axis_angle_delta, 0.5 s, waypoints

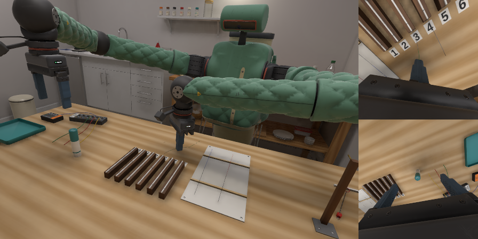R 873 -294 202, 0 0 -100, 0 -100 0, 110. L 624 -17 26, 1 0 -100, -61 -79 0, 0. Camera 1138 262 382, -80 -45 -39, -51 86 7

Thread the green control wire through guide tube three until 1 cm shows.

right position: 0.0 0.0 0.0; rotation: -0.64 -0.77 -0.01 0.1
left position: -0.9 -0.1 0.0; rotation: 0.00 -0.38 -0.92 0.3
